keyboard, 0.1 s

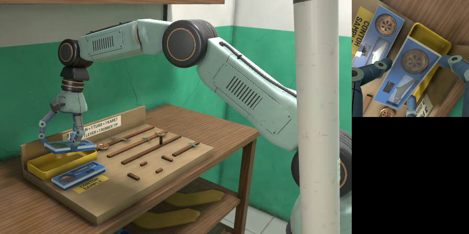R -301 408 869, -14 97 -19, -78 0 63, 83, tips 0 -40 148, 46 29 146, -46 29 146. Base. Camera 515, 1 35 94, 100 -3 0

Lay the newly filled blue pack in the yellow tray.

> a6 r1 k1 j1 x15
